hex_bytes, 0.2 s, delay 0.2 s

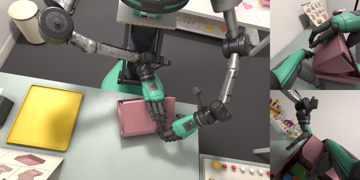R 162 648 208, 17 81 -56, 24 -58 -78, 96, tips 16 -9 123, 21 105 125, 4 107 126, -12 107 122, -28 104 102. L 219 693 171, -21 94 26, 78 0 62, 96, tips 15 12 123, 21 -108 123, 4 -106 125, -13 -107 122, -28 -105 102. Base. Camera 1524, 9 90 42, 99 -10 0

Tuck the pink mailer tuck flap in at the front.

80F7A97D98C48187F8000800800800800800800800800800800800800800800800800800800800800800000800800800800800800800800800800800800800800800800800800
